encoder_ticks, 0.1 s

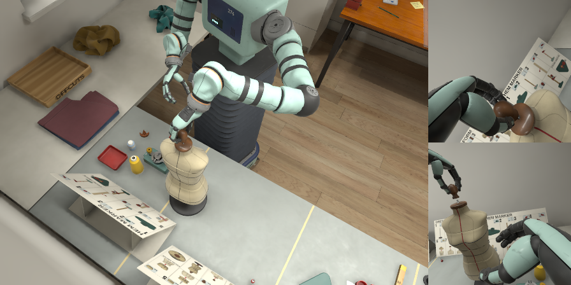R joints 24 -1 -35 124 38 -91 102, 381 105 403, 3 83 -56, 100 -4 0, 50, tips 13 8 105, 17 71 105, 3 70 105. L joints 66 72 -41 103 99 -99 74, 520 291 500, 0 0 -100, -100 0 0, 23, tips 13 -23 104, 20 -59 105, 5 -59 105. Torso joints 399. Base. Camera 817 707 1263, -38 -37 -85, -73 68 3
2316,2040,1651,3454,2480,1011,3203,50,13,8,105,17,71,105,3,70,105,2798,2862,1585,3223,3180,923,2888,23,13,-23,104,20,-59,105,5,-59,105,399,0,0,2048

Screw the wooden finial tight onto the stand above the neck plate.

2317,2040,1652,3453,2481,1011,3202,50,13,8,105,18,70,105,3,70,105,2791,2861,1585,3228,3168,931,2888,9,14,-37,100,19,-51,103,5,-52,103,399,0,0,2048
